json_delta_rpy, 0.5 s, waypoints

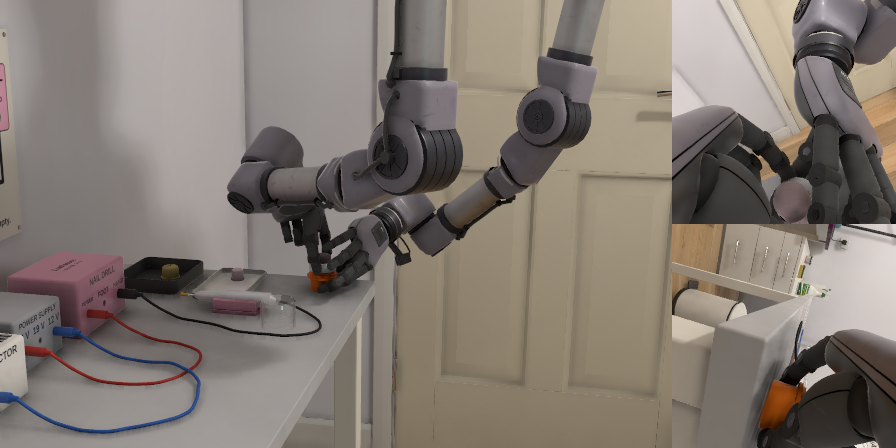R 352 71 17, 55 73 -41, -79 62 4, 68, tips 20 36 125, 24 86 126, 5 153 102, -20 145 97, -43 116 92. L 344 79 47, -16 -12 -98, -59 81 0, 24, tips 14 -19 124, 23 -71 125, 5 -44 70, -11 -40 62, -27 -38 56. Base. Camera -679 1114 455, 67 -70 -23, -72 -69 0

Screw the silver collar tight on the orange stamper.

{"right": {"position": {"x": 0.8, "y": 0.6, "z": -0.2}, "rotation": {"roll": 0.0, "pitch": 0.0, "yaw": -0.1}, "grip": 0.55, "thumb": {"thumb_x": 2.4, "thumb_y": 19.2, "thumb_z": -6.3}, "index": {"index_x": -1.6, "index_y": -19.4, "index_z": -1.7}, "middle": {"middle_x": 0.0, "middle_y": -0.6, "middle_z": 0.5}, "ring": {"ring_x": 0.3, "ring_y": 0.0, "ring_z": 0.0}, "little": {"little_x": -0.5, "little_y": 0.7, "little_z": -0.8}}, "left": {"position": {"x": -0.2, "y": -4.3, "z": -0.7}, "rotation": {"roll": -0.2, "pitch": 0.2, "yaw": -63.1}, "grip": 0.09, "thumb": {"thumb_x": 2.4, "thumb_y": -17.7, "thumb_z": -2.9}, "index": {"index_x": -1.0, "index_y": 16.9, "index_z": -3.9}, "middle": {"middle_x": 0.0, "middle_y": 0.0, "middle_z": -5.0}, "ring": {"ring_x": 0.0, "ring_y": -0.5, "ring_z": -4.4}, "little": {"little_x": 0.0, "little_y": -1.0, "little_z": -3.2}}}
